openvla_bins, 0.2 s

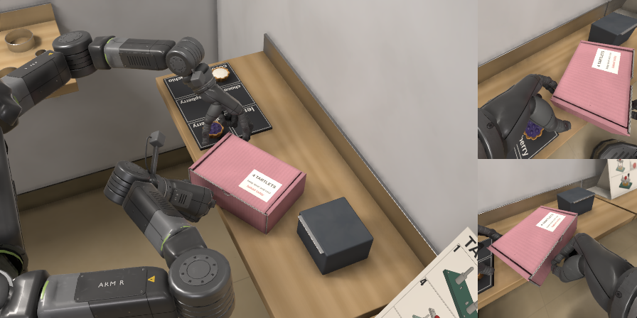R -75 77 1213, 20 4 98, 92 33 -21, 0, tips 14 37 123, 18 48 124, 6 44 68, -10 41 61, -21 40 55. L -34 -44 1304, -9 93 36, -98 -2 -20, 76, tips 15 -1 125, 24 -92 126, 6 -92 125, -10 -40 66, -22 -40 60. Base. Camera 985, 1 -68 -74

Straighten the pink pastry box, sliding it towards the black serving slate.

130 118 138 131 141 139 0 128 128 128 128 128 128 128 128 128 128 128 128 128 128 128 140 122 134 132 139 134 195 128 128 128 128 128 128 128 128 128 128 128 128 128 128 128 128 128 128
